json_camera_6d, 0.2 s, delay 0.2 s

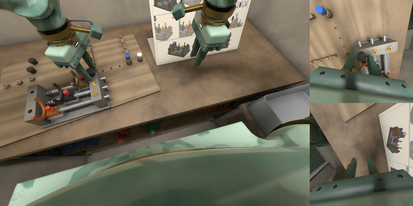R 138 -154 380, -1 40 91, -15 -91 40, 30. L -225 -111 388, -1 41 91, -13 90 -41, 36. Base. Camera 1253, 0 -41 -91
{"right": {"position": [0.138, -0.154, 0.380], "rotation": [-0.989, 0.131, -0.066, -0.146, -0.905, 0.399], "gripper": 0.030}, "left": {"position": [-0.225, -0.111, 0.388], "rotation": [0.992, 0.120, -0.047, -0.129, 0.904, -0.407], "gripper": 0.036}, "base": [0.000, 0.000, 0.000]}

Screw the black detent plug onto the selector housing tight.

{"right": {"position": [0.138, -0.154, 0.380], "rotation": [-0.989, 0.130, -0.065, -0.146, -0.906, 0.398], "gripper": 0.030}, "left": {"position": [-0.225, -0.111, 0.387], "rotation": [0.996, 0.081, -0.029, -0.086, 0.909, -0.408], "gripper": 0.036}, "base": [0.000, 0.000, 0.000]}
